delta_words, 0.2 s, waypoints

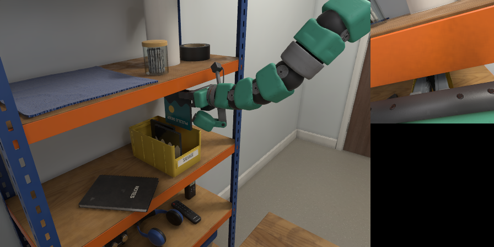R -14 273 841, -72 15 68, 68 1 73, 10. Camera 537, -2 41 91, 100 4 0

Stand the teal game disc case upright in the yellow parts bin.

R left 6 down 28 near 1 tipaway 0 close 10
